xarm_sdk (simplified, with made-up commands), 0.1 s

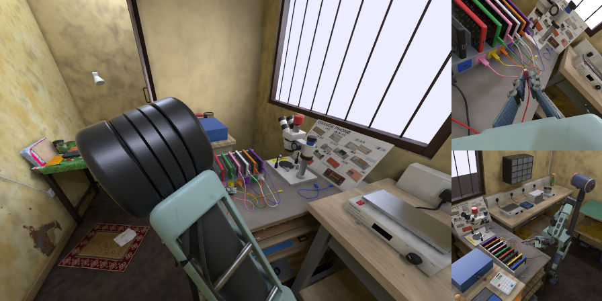R 452 -62 933, 19 -86 -47, -51 -50 70, 11. Base. Camera 6 106 1391, 83 -27 -48, -31 -95 0
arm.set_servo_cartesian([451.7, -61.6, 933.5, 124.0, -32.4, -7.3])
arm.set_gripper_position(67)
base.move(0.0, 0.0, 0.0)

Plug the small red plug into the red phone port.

arm.set_servo_cartesian([483.7, -56.4, 927.4, 104.3, -18.8, 15.9])
arm.set_gripper_position(36)
base.move(0.1, 0.0, 0.0)
